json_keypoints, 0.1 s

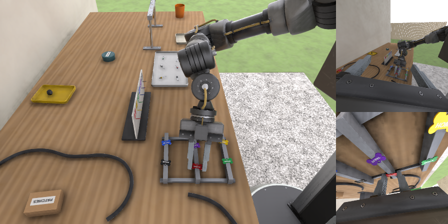R 480 -137 31, 31 55 -78, -87 49 0, 27. L 528 138 314, -1 -100 -7, -98 2 -22, 110. Base. Camera 660 158 547, -23 -69 -69, -94 34 -2
{"right": {"points": [443.0, -202.3, 124.5, 500.7, -148.2, 31.3, 459.7, -125.1, 31.2]}, "left": {"points": [529.0, 257.3, 322.8, 464.9, 139.0, 300.2, 591.8, 136.3, 328.5]}, "base": [0.0, 0.0, 0.000]}

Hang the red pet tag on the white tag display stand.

{"right": {"points": [442.9, -202.8, 129.5, 498.1, -147.2, 36.2, 462.2, -127.0, 36.2]}, "left": {"points": [528.8, 257.2, 322.9, 464.7, 138.8, 300.3, 591.6, 136.1, 328.7]}, "base": [0.2, 0.0, 0.000]}
